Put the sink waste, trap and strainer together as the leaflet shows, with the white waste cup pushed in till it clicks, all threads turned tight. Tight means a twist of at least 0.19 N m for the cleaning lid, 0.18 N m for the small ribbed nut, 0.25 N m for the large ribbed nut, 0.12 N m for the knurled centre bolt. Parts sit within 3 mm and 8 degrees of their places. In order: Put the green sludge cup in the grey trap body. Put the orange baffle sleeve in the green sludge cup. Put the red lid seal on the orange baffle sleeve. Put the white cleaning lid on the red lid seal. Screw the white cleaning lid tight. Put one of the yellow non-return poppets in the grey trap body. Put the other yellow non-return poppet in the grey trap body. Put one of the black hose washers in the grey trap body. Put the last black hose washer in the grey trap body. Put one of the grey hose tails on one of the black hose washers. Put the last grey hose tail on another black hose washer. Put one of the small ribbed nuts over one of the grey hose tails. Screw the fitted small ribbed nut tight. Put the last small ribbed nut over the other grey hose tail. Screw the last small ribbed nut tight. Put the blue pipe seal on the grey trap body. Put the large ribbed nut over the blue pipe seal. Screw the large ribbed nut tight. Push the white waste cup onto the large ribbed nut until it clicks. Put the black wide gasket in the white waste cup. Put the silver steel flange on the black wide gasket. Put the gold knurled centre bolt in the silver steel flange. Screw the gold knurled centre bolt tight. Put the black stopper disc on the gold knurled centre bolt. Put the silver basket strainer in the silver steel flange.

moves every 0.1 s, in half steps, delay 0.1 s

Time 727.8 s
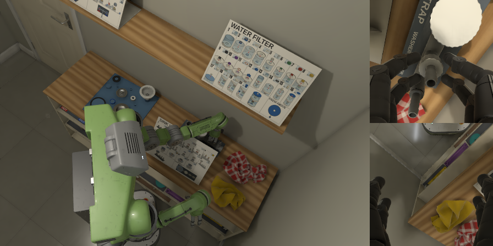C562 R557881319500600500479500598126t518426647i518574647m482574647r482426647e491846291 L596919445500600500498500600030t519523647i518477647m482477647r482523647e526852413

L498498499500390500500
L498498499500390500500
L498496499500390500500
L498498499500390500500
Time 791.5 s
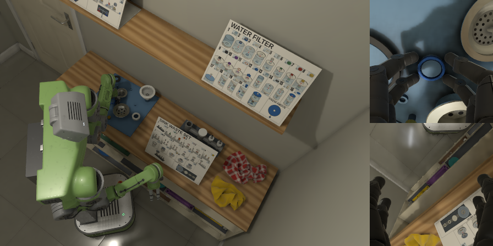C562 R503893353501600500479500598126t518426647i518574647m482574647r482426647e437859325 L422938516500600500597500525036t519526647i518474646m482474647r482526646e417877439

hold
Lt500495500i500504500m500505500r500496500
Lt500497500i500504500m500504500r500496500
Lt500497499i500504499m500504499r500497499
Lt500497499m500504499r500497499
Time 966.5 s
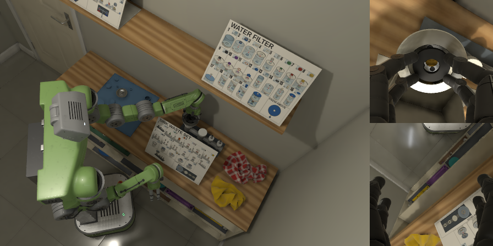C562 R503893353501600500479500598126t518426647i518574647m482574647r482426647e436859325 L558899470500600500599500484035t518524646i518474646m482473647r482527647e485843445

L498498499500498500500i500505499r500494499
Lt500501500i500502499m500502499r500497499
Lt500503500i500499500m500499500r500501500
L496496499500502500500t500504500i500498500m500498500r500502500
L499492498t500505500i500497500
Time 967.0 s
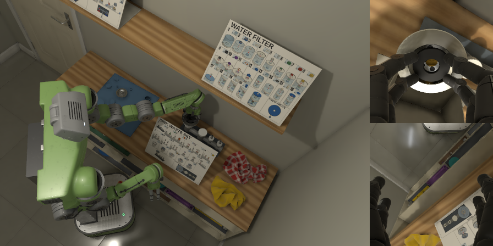C562 R503893353501600500479500598126t518426647i518574647m482574647r482426647e436859325 L558899470500600500599500485035t518525646i518473646m482473647r482527647e485843445

L499486498i500498500r500502500
L498476499t500501500
L496472499
L496480499
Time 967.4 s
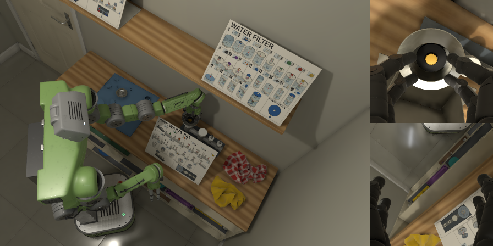C562 R503893353501600500479500598126t518426647i518574647m482574647r482426647e436859325 L558896470500600500599500484042t518530646i518471646m482472647r482529647e485842445

hold
hold
hold
L484496504i500501500m500501500r500498500
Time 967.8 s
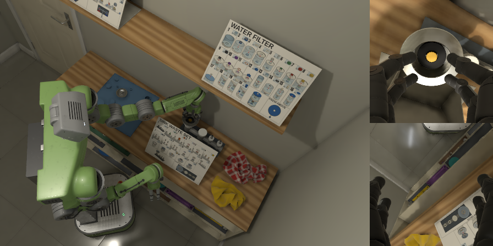C562 R503893353501600500479500598126t518426647i518574647m482574647r482426647e436859325 L558894470500600500599500484042t518529646i518471646m482471647r482529647e485841445

L468496512t500490498i500515496m500515496r500484496
L448496523t500499500i500502500m500502500r500497500
L433496532t500492499i500511498m500512497r500488497
L417494539500498500500t500502502i500495502m500495502r500506502
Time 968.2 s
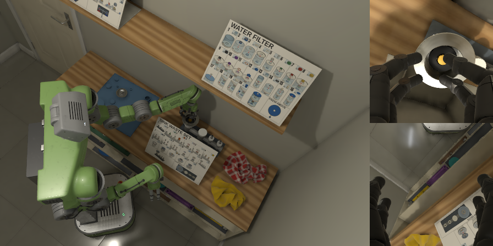C562 R503893353500600500479500598126t518426647i518574647m482574647r482426647e436859325 L548893475500600500599500484031t518525646i518478645m482478645r482521646e478846446

L405498544t500501501r500505501
L398506549m500493502
L397516551
L398524549499498504500t500501500
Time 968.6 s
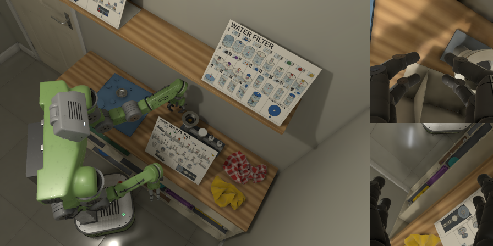C562 R503893353500600500479500598126t518426647i518574647m482574647r482426647e436859325 L530894483501600500599499485034t518525647i518475646m482475647r482525647e466851447

L399530549
L400534547
L400534547
L400532547
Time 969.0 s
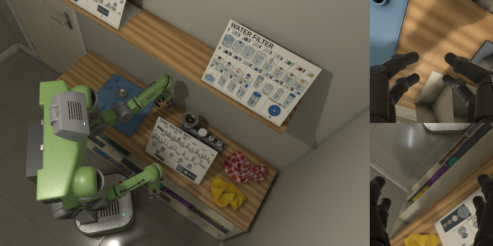C562 R503893353500600500479500598126t518426647i518574647m482574647r482426647e436859325 L509900494501600500599499486036t518526647i518474647m482474647r482526647e452857448

L400532547
L400534547499498502500
L400534547
L402536546
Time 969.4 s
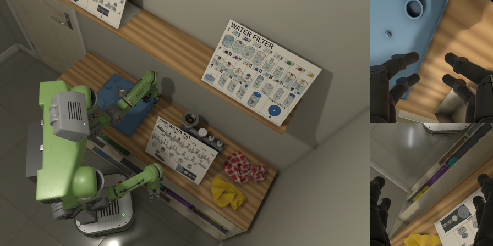C562 R503893353501600500479500598126t518426647i518574647m482574647r482426647e436859325 L488907504501600499599499487036t518526647i518474647m482474647r482526647e440862448

L402538546502498501500
L402538546
L403538544
L405538544
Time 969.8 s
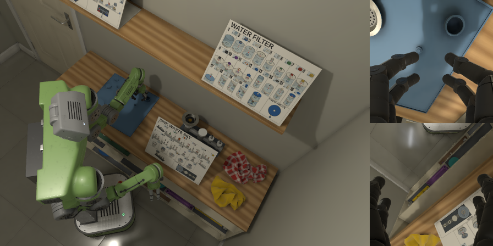C562 R503893353500600500479500598126t518426647i518574647m482574647r482426647e437859325 L465917516501600499599499488036t518526647i518474647m482474647r482526647e430867448

L405538544501498502500
L407538543
L414534541
L428528534
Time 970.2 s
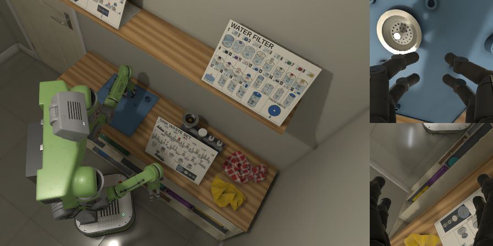C562 R503893354501600500479500598126t518426647i518574647m482574647r482426647e437859325 L446925525500600499599500489036t518526647i518474647m482474647r482526647e425869452

L443520526
L458514517
L472508511
L487502503
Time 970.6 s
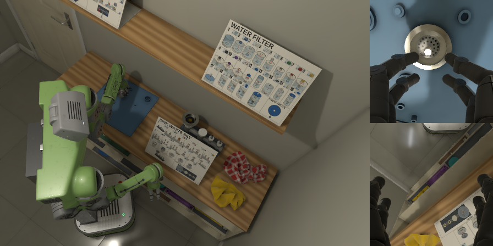C562 R503893354501600500479500598126t518426647i518574647m482574647r482426647e437859325 L436929530500600499599500489036t518526647i518474647m482474647r482526647e422870455

L496498499
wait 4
L501498498
hold
hold
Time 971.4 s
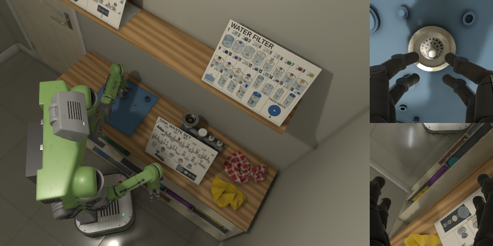C562 R503893354501600500479500598126t518426647i518574647m482574647r482426647e437859325 L436929530500600500599500489036t518526647i518474647m482474647r482526647e422870454

hold
L499508496t500495500i500505500m500505500r500495500
L499518496
L499520496t500495500i500505500m500506500r500495500
L499516498t500495500i500505500m500506500r500495500
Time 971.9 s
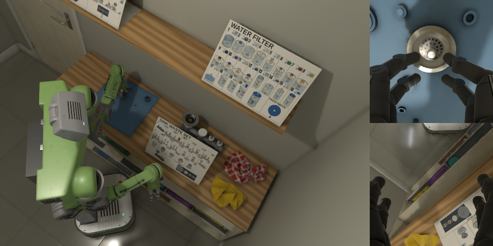C562 R503893354501600500479500598126t518426647i518574647m482574647r482426647e437859325 L436931530500600500599500489029t518523647i518477647m482477647r482523647e422871454

L499512498t500495500i500505500m500505500r500495500
L499506498t500495500i500505500m500506500r500495500
Lt500495500i500505500m500506500r500495500
Lt500495500i500505500m500506500r500495500
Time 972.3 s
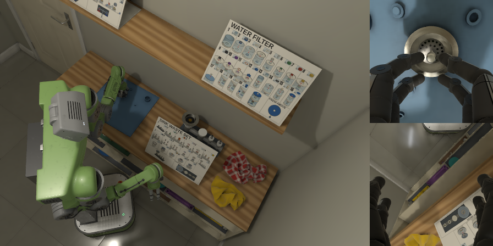C562 R503893354501600500479500598126t518426647i518574647m482574647r482426647e437859325 L436934530500600500599500489017t518516647i518483647m482484647r482517647e422871454

Lt500495500i500505500m500506500r500495500
Lt500497500i500502500m500506500r500495500
Lt500500499i500500499m500506500r500495500
Lm500506500r500495500
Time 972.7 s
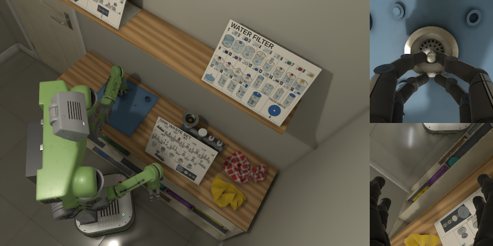C562 R503893354501600500479500598126t518426647i518574647m482574647r482426647e437859325 L436934530500600500599500489011t518513647i518486647m482491647r482511647e422871454

Lr500495500
Lr500495500
Lt500496499i500505498m500505497r500495497
Lt500493498i500510497m500510495r500491495
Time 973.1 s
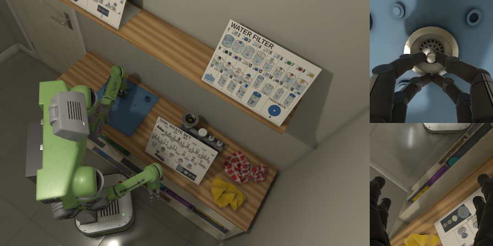C562 R503893354501600500479500598126t518426647i518574647m482574647r482426647e437859325 L436934530500600500599500489013t518514646i518485646m482494647r482508647e422871454

Lt500491497i500514495m500514493r500488493
hold
Lt500492496r500488494
hold
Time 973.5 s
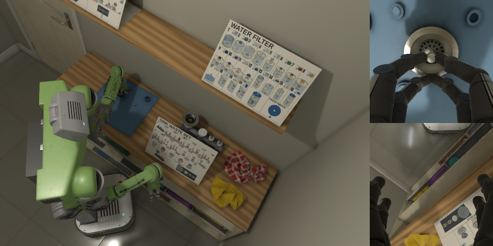C562 R503893354501600500479500598126t518426647i518574647m482574647r482426647e437859325 L436934530500600500599500489009t518512646i518487646m482496646r482507646e422871454

hold
L499490498
L501480496
L510468492
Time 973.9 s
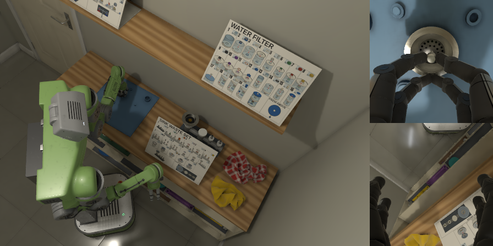C562 R503893354501600500479500598126t518426647i518574647m482574647r482426647e437859325 L436933530500600500599500489009t518512646i518487646m482496646r482507646e422871454

L525462484
L545458473
L562458463
L576456457498498499500
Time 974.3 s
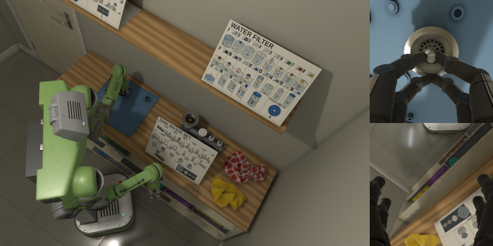C562 R503893354501600500479500598126t518426647i518574647m482574647r482426647e437859325 L443925526500600500599500489009t518512646i518487646m482496646r482507646e424869451

L583456454
L585458453
L586458451
L586456451
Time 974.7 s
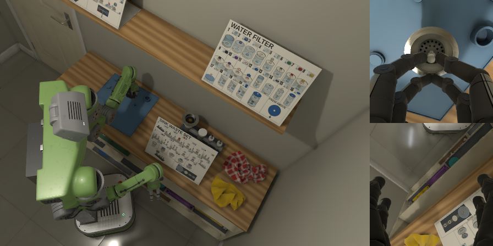C562 R503893354501600500479500598126t518426647i518574647m482574647r482426647e437859325 L461917517499600500599501490009t518512646i518487646m482496646r482507646e429867448

L585454453
L585456453501500498500
L585458453
L586458451
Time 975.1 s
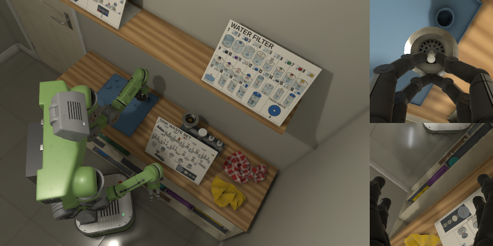C562 R503893354501600500479500598126t518426647i518574647m482574647r482426647e437859325 L480908507500600501599501490009t518512646i518487646m482496646r482507646e436863447

L586460451
L586462451499498498500
L588462452
L588462452e551468502
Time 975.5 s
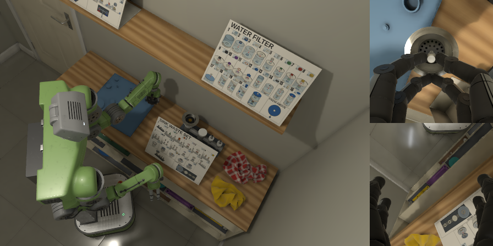C562 R503893353501600500479500598126t518426647i518574647m482574647r482426647e437859325 L499900497500600500600500491009t518512646i518487646m482496646r482507646e445858447

L588462452
L587462449
L587464449
L588470450
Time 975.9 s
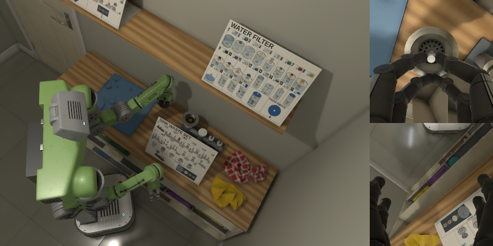C562 R503893353501600500479500598126t518426647i518574647m482574647r482426647e436859325 L518892486500600500600500491009t518512646i518487646m482496646r482507646e458851447

L590478450
L590490450501498498500
L590498450
L586504451
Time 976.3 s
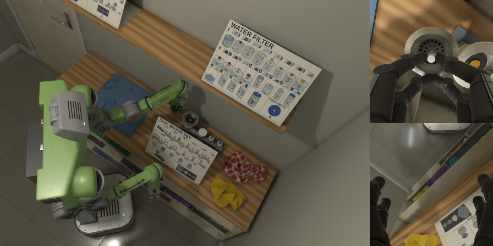C562 R503893353501600500479500598126t518426647i518574647m482574647r482426647e436859325 L538889476499600500600501491009t518512646i518487646m482496646r482507646e472846445

L579506455
L564506462
L551504473
L531508484
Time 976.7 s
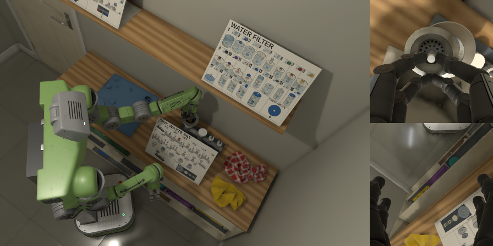C562 R503893353501600500479500598126t518426647i518574647m482574647r482426647e436859325 L554890467499600500600501492009t518512646i518487646m482496646r482507646e483842443

L515510490
L505506497
hold
hold
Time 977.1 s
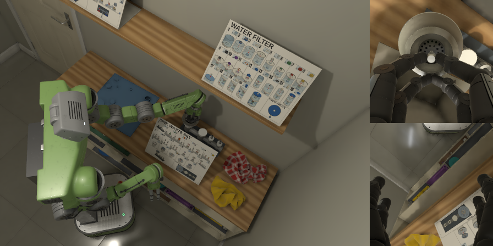C562 R503893353501600500479500598126t518426647i518574647m482574647r482426647e436859325 L558892465500600500600500491009t518512646i518487646m482496646r482507646e485841442

hold
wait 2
L496498499
L494500498
hold
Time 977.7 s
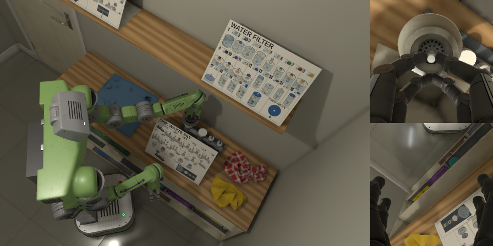C562 R503893353501600500479500598126t518426647i518574647m482574647r482426647e436859325 L558892465500600500600500492009t518512646i518487646m482496646r482507646e485842443

L496498499
hold
hold
L498502499
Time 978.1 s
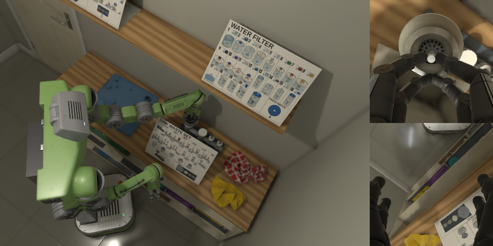C562 R503893353501600500479500598126t518426647i518574647m482574647r482426647e436859325 L558892465500600500600500492009t518512646i518487646m482496646r482507646e484842442

L496506499
L496512499
L496518499
L498518499
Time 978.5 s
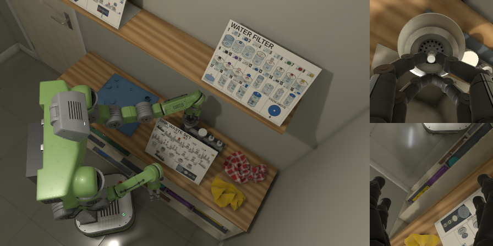C562 R503893353501600500479500598126t518426647i518574647m482574647r482426647e436859325 L557895465500600500600500492009t518512646i518487646m482496646r482507646e484844442

L498514499
L498508499
L496506499
hold
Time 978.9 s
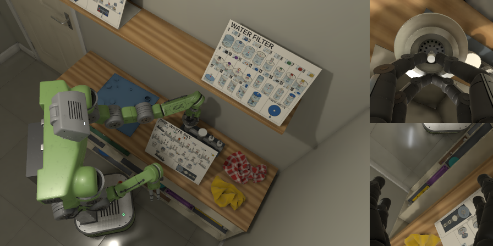C562 R503893353501600500479500598126t518426647i518574647m482574647r482426647e436859325 L557898465500600500600500492009t518512646i518487646m482496646r482507646e484845442

hold
hold
L498498499500498500500t500494498i500510496m500510495r500491496
Lt500498500i500503499m500503499r500497499
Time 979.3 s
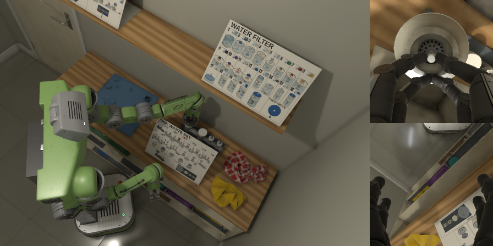C562 R503893353501600500479500598126t518426647i518574647m482574647r482426647e436859325 L557898465500600500600500492009t518512646i518487646m482496646r482507646e484845442

Lt500501500i500499500m500499500r500501500
L496496499500502500500r500501500
L496492499t500502500i500498500m500498500r500502500
L498486499t500502500i500498500m500498500r500502500
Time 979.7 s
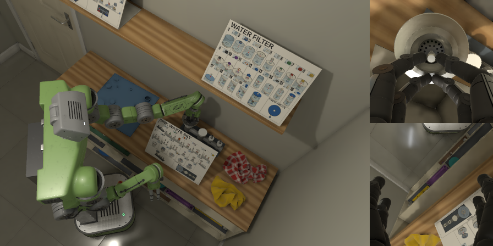C562 R503893353501600500479500598126t518426647i518574647m482574647r482426647e436859325 L557897465500600500600500492013t518514646i518485646m482494647r482509646e484845443

L499476498t500506500i500494500m500493500r500507500
L497472497t500505500i500495500m500488500r500509500
L496480499t500503500i500497500
Li500500501
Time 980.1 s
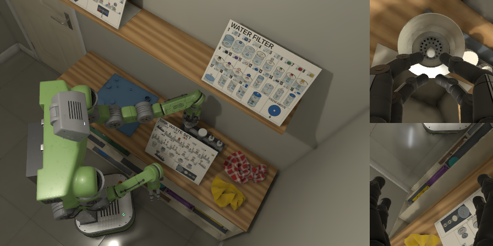C562 R503893353501600500479500598126t518426647i518574647m482574647r482426647e436859325 L557893465500600500600500491023t518519646i518480646m482484647r482516646e484843443

L498498499i500501500
Lr500501500
L496496499t500503500i500497500m500496500r500504500
L494486498t500508500i500491500m500491500r500509500
L489474495t500514500i500486500m500486500r500514500
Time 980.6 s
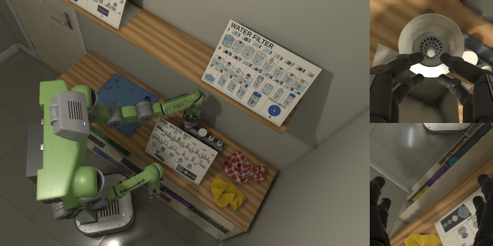C562 R503893353501600500479500598126t518426647i518574647m482574647r482426647e436859325 L557893465500600500600500491023t518520646i518481646m482481647r482519646e484842443

L472468490t500516500i500484500m500483500r500517500
L452472485m500488500
L445480483
L447486483i500497500r500503500
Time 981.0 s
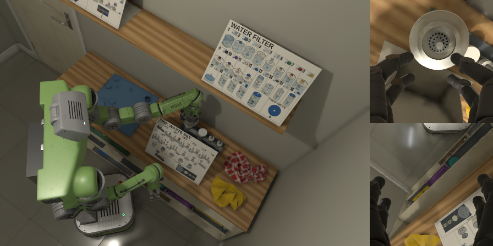C562 R503893353500600500479500598126t518426647i518574647m482574647r482426647e436859325 L552887464501600500600499492055t518536646i518465647m482465647r482535646e480844441

L458492486
L472496490m500499500
L486498496
L494498498
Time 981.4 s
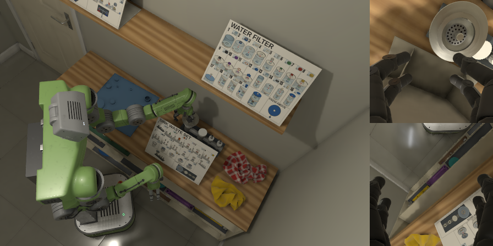C562 R503893353501600500479500598126t518426647i518574647m482574647r482426647e436859325 L543885461501600500600499491059t518538646i518462647m482462647r482538646e472846439

L498498499
hold
hold
hold
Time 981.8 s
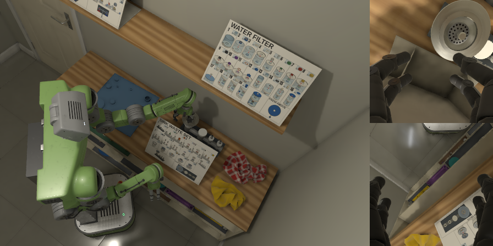C562 R503893353500600500479500598126t518426647i518574647m482574647r482426647e436859325 L543885461500600500600500492059t518538646i518462647m482462647r482538646e473846439

hold
hold
hold
hold
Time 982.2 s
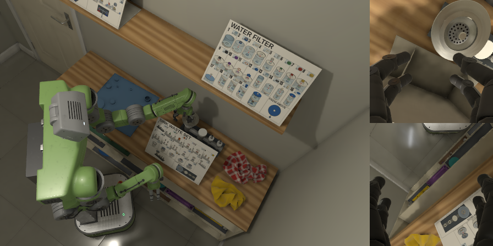C562 R503893353501600500479500598126t518426647i518574647m482574647r482426647e436859325 L543885461500600500600500492059t518538646i518462647m482462647r482538646e473846439

hold
hold
hold
hold
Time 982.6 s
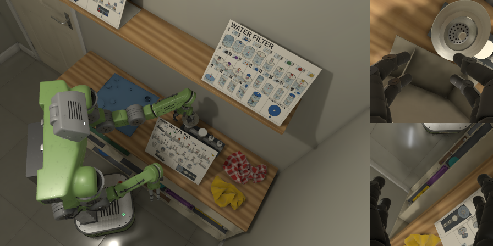C562 R503893353501600500479500598126t518426647i518574647m482574647r482426647e436859325 L543885461500600500600500492059t518538646i518462647m482462647r482538646e473846439

done
